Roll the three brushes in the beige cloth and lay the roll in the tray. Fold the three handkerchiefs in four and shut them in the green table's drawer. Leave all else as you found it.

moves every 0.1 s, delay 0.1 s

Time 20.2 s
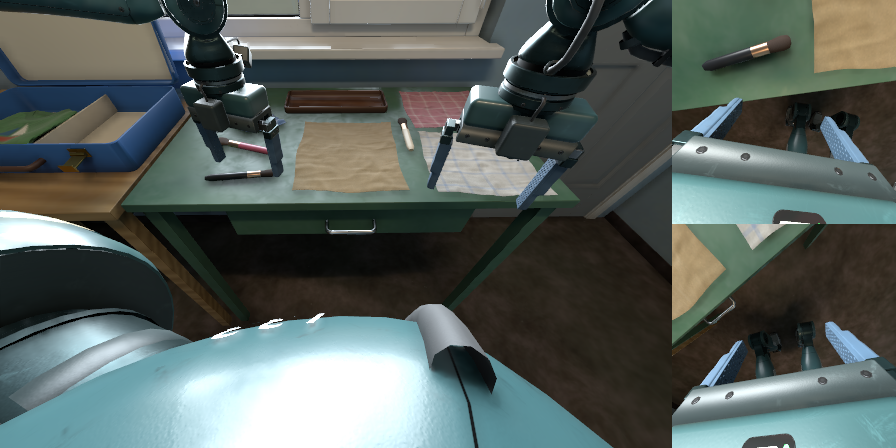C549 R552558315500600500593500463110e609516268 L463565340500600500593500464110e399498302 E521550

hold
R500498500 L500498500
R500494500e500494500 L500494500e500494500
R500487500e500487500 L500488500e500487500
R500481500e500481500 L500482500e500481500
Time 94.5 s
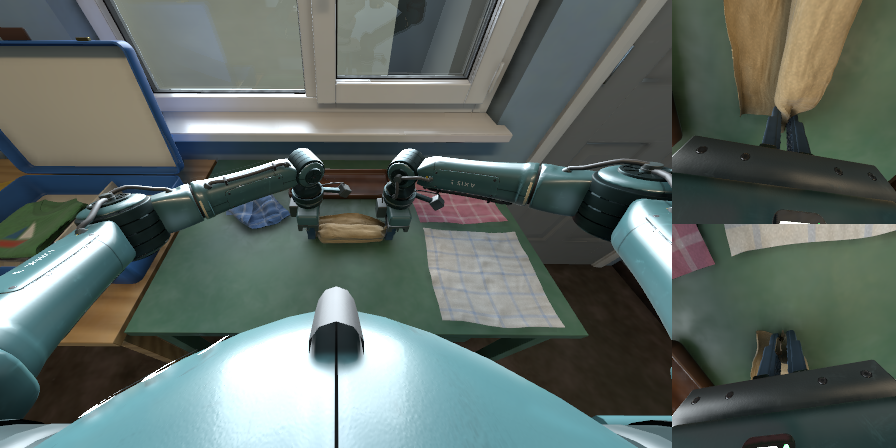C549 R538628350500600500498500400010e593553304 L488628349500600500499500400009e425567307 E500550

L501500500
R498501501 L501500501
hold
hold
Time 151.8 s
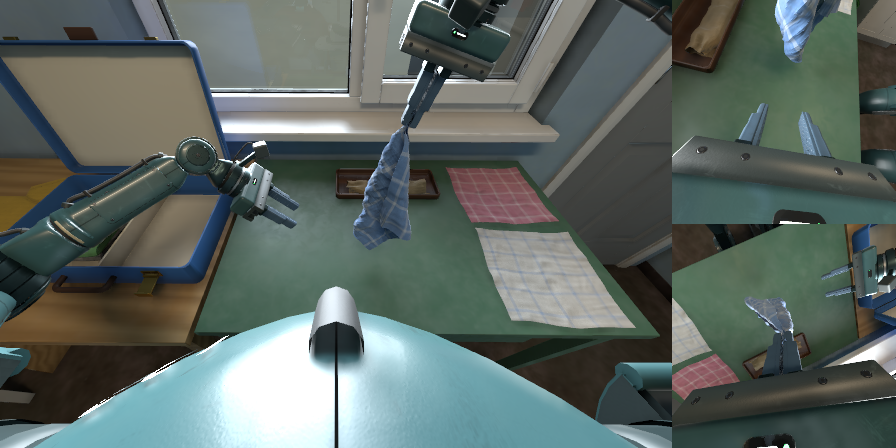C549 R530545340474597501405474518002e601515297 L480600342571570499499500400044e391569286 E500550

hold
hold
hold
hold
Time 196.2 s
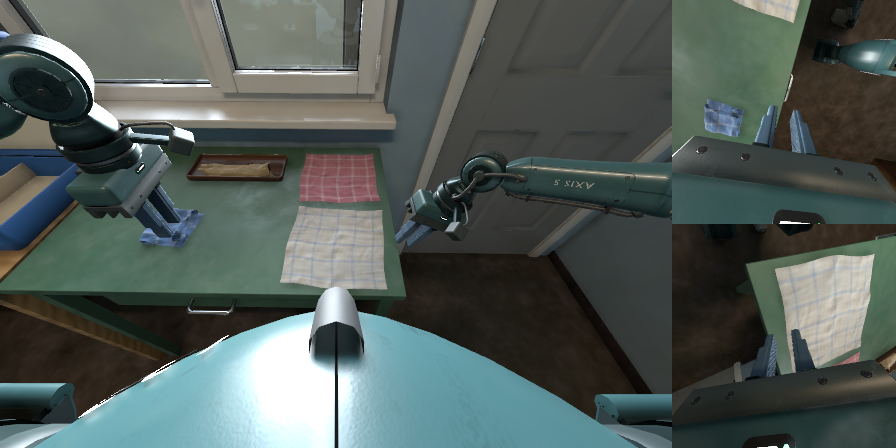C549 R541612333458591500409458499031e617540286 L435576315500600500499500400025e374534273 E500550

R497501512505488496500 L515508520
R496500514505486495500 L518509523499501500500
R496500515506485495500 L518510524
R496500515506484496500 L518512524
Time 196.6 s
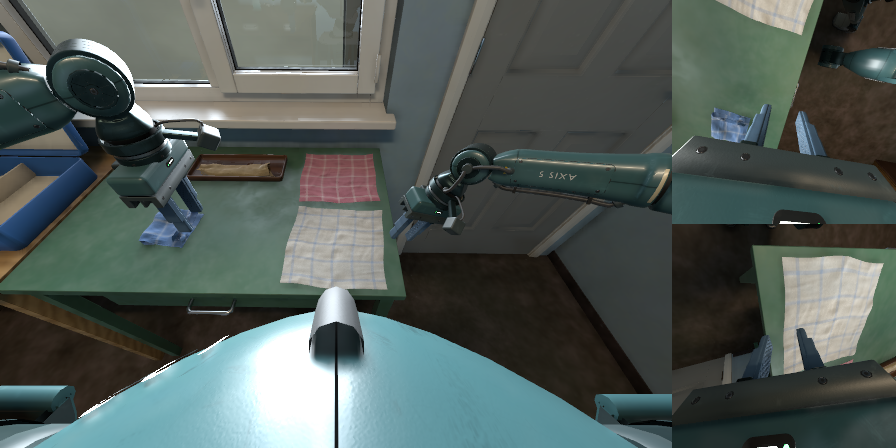C549 R539612338463593499409464480036e612540291 L442579323500600499498499400036e380535283 E500550

R496501514505484496500 L518513524
R495501514505485496500 L518513524500501500500
R495501514505485496500 L517514524
R496501514505484495500 L517515523
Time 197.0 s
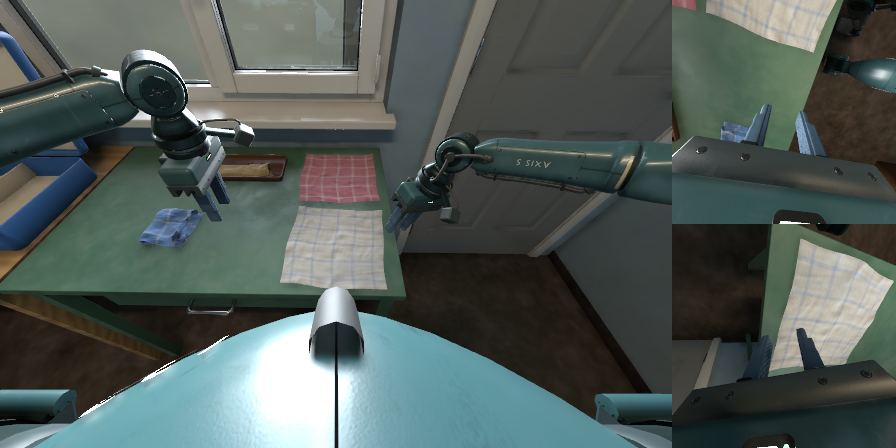C549 R538612344469595499414472457036e607540297 L450585333500600498497498400036e388537292 E500550

R496502514504484495500 L517515523500500500500e520503519
R496501514504484496500 L517516523e522504519
R496501514504484496500 L517516524500501500500e521505517
R496502514503484496500 L517518524e523507517
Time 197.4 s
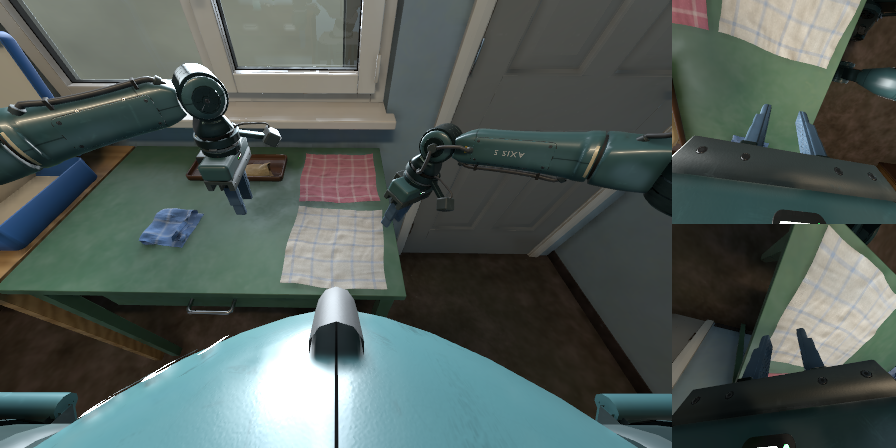C549 R536612350476597498425480437036e600540301 L457592342500600498496498400036e397539300 E500550

R495502515503484495500 L516518524e522507515
R495502514503484496500 L516518523500500500500
R496502514503483496500 L516518523
R496503514502483496500 L516518523500501500500
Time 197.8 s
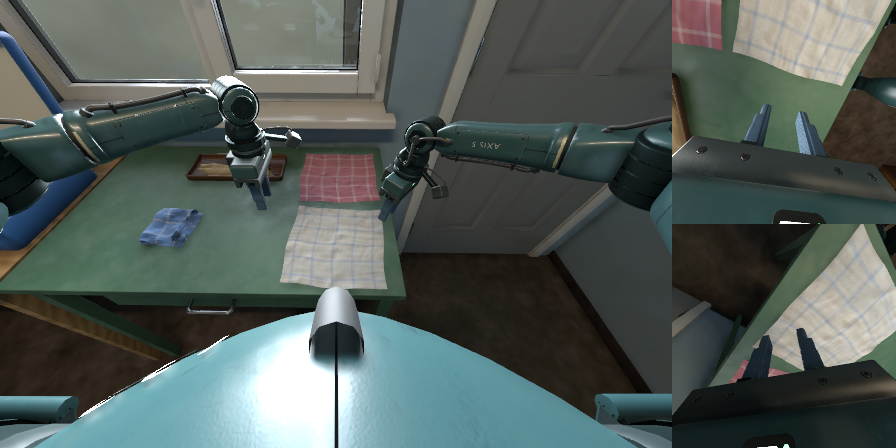C549 R534613356483598497441487420036e593540306 L464599352500600497496497400036e407542306 E500550

R495504514502484495500 L515519523
R495506514502484496500 L515521523500501500500
R496508514501483496500 L515523523
R496510514501483496500 L515525522
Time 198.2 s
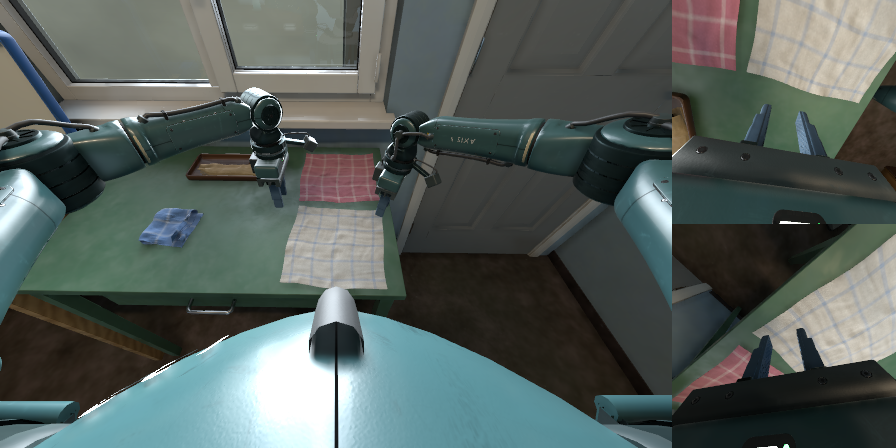C549 R533615362490599496462492408036e584542310 L471608362500600496494496400036e419546311 E500550

R495512513501484496500 L514526522500500500500
R495513513501484496500 L513525522500501500500
R496513512500485496500 L513524521
R497510509500489497500 L509518516
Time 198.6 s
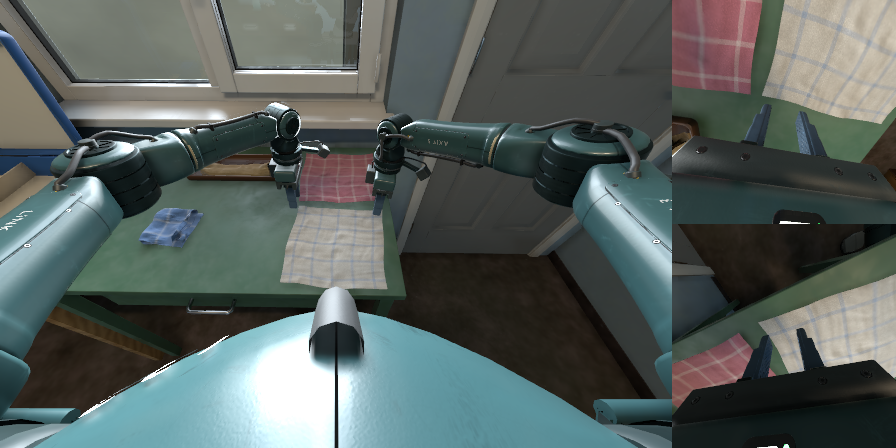C549 R531620368497600495484494401036e573546312 L477618370500600495493495400036e435552314 E500550

R498506506500493498500 L506512510
R499502503 L503505505
hold
R501500500501500500500 L499500500500500500500
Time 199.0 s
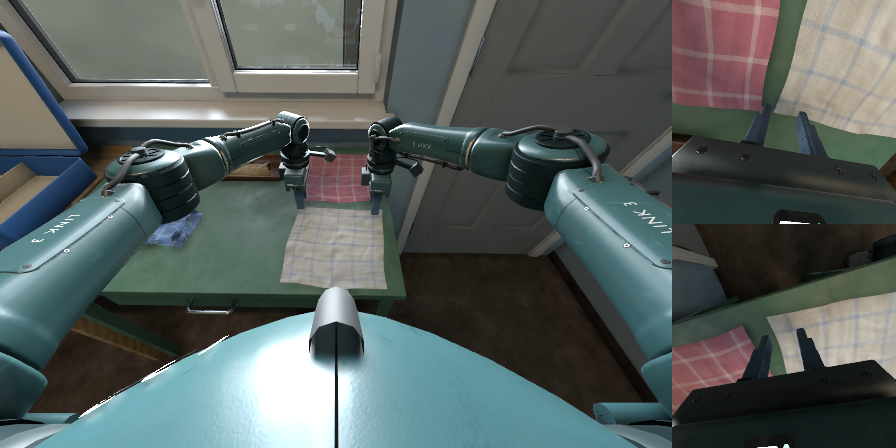C549 R530622370500600494493494400036e569547313 L480623374500600495493495400036e441553314 E500550

hold
L500500500
hold
hold
R500501500 L501501499500501500500
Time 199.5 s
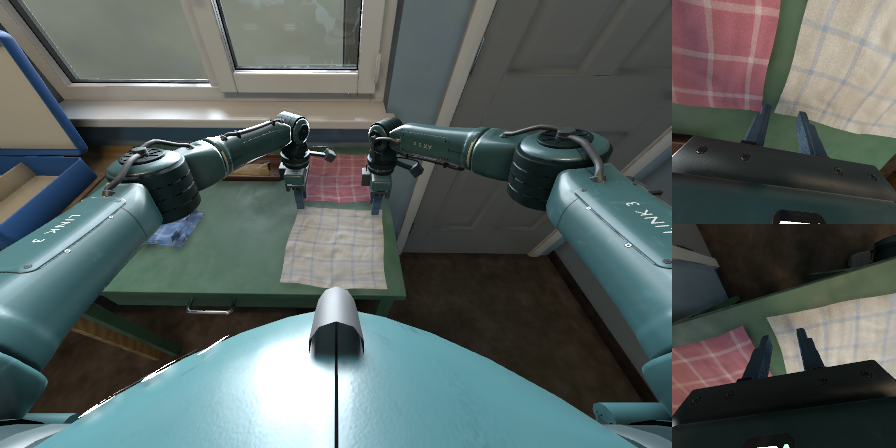C549 R530622370500600495493495400036e570547313 L480623374500600495493495400036e441553314 E500550

R501503501500499500500 L503503498500502500500
R503507500 L504507497500503500500
R504510500500499500500 L506510496500504500500
R504512500 L504512497
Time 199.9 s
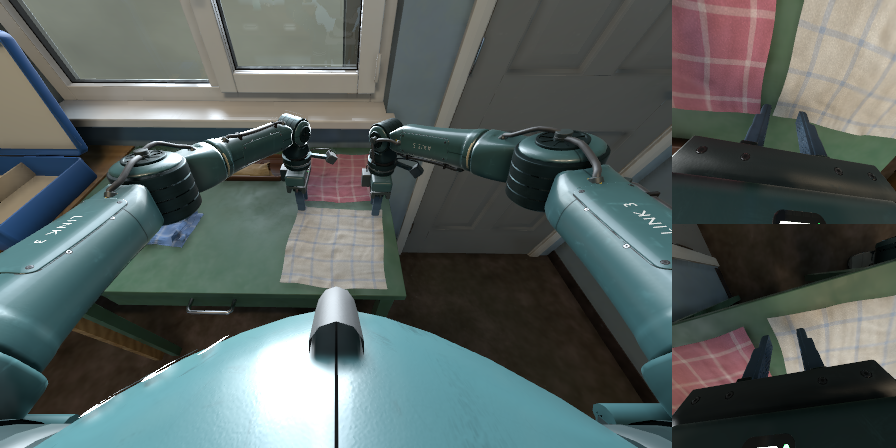C549 R531624370500600495494495400036e570548312 L481625373500600495490495401036e442555313 E500550

R501513500 L502512499
R500510500 L500510500
R500507500 L500506500
hold
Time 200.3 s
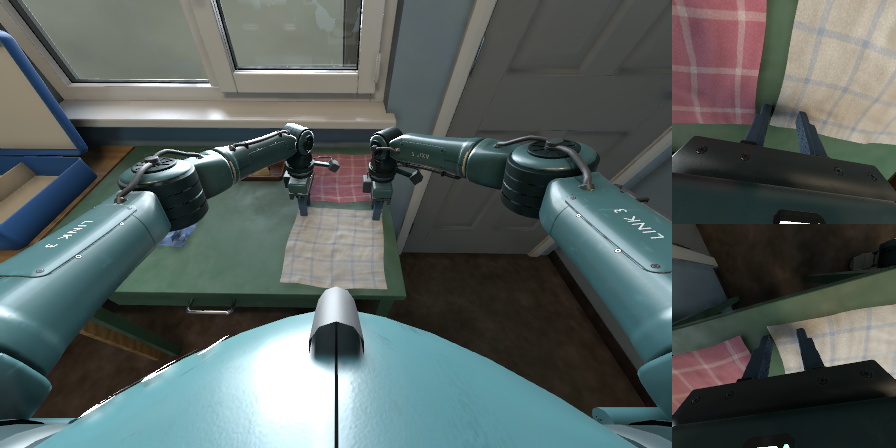C549 R531628370500600495495495400035e569550312 L482629372500600495488495401036e443557313 E500550

hold
L500501501
hold
R500503500499500500500 L500502500
L500503500
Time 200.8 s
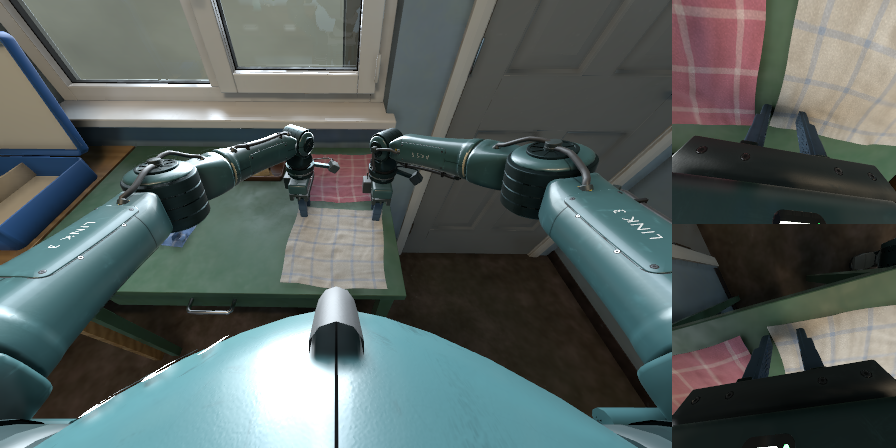C549 R531628370500600495495495400035e569550312 L482630373500600495488495401036e443557313 E500550

hold
hold
R500503498499500500494 L500503499499501500494
R500503497 L500503497
R500503495499500500494 L500503495499500500494e494498499
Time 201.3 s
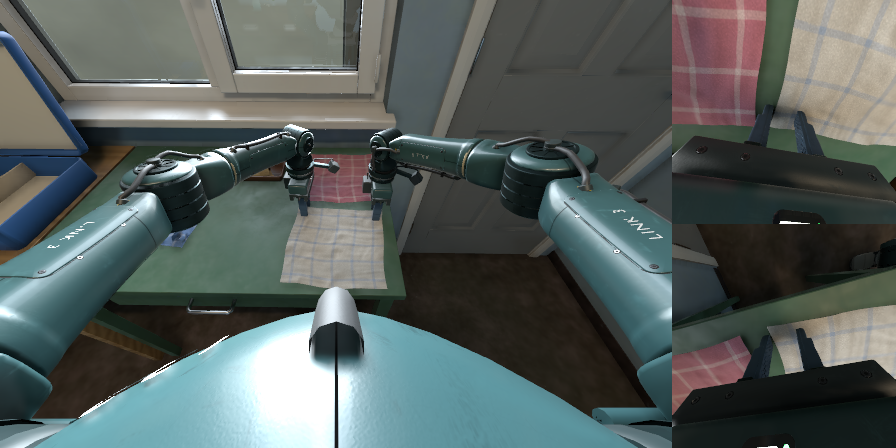C549 R531628370500600495495495400030e569550312 L482630373500600495488495401031e443557313 E500550

R500503493499500500494 L500503493
R500503493 L499503493499500500494
R500503494499500500494 L499503494
R500503494 L499503496499500500494
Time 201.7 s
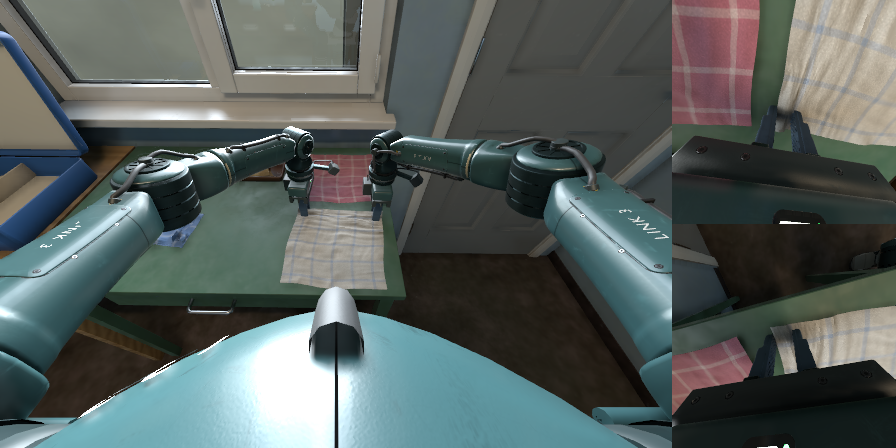C549 R531629369500600496495496400019e571550312 L482630371500600496488496401021e440557313 E500550

R500503496498500500494
L500503499499500500495
R500503499499500500495 L500503499
L500503500500500500497
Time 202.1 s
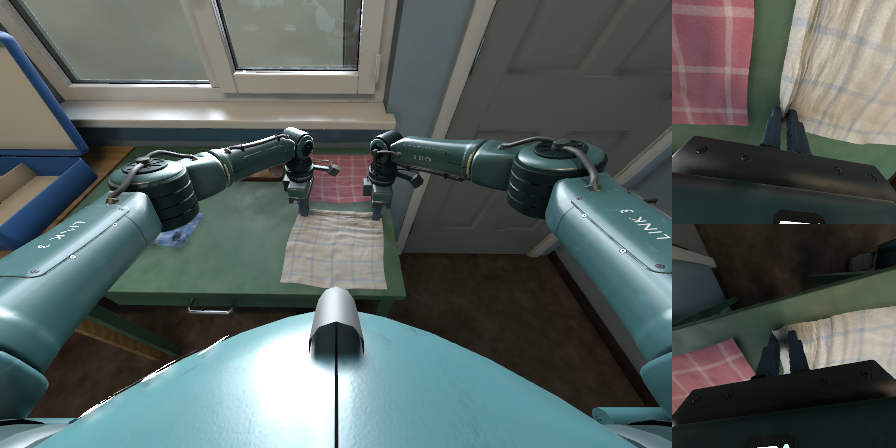C549 R531629368500600495495495400007e571550312 L482630370500600495488495401009e440557313 E500550

R501503500500500500497
L499503500500499500497
hold
hold
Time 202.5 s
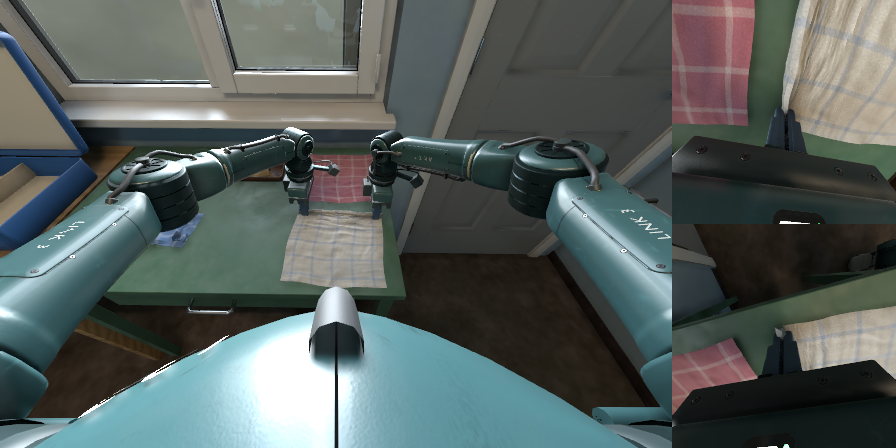C549 R531629368500600495495495400002e571550312 L482630370500600495488495401002e439557313 E500550

R500499499500500500497 L500500499
R500495497 L499495497
R500487494501500500500 L499486494501500500504
R500479491503500500504 L499479491503500500500
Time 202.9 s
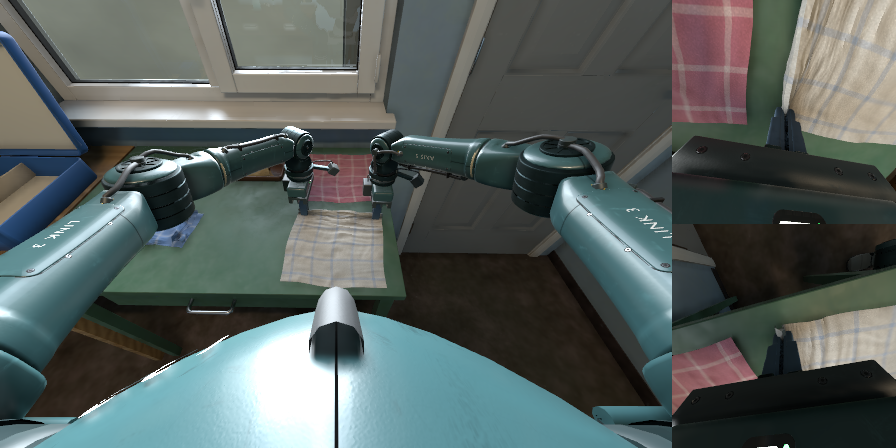C549 R531626366500600495495495400002e574548312 L482627369500600496488496401003e436555313 E500550

R499476487505500500500e521478498 L499477487504500500500
R498477485505500500500 L499477484505500500500
R498479483507500500500 L498479482507500500500
R498481481509500500500 L498481481509499500500e470486494
